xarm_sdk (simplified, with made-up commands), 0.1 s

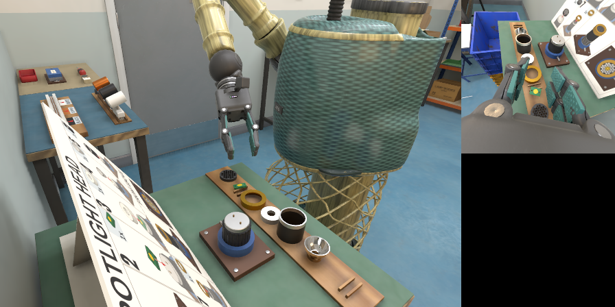R 434 314 114, 3 82 -57, 99 -11 -11, 43. Camera 615 840 420, -24 -83 -51, -96 26 3
arm.set_servo_cartesian([433.7, 313.7, 114.3, -169.3, -54.6, 74.8])
arm.set_gripper_position(327)

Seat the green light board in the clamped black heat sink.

arm.set_servo_cartesian([434.9, 316.6, 108.2, -169.3, -54.5, 74.8])
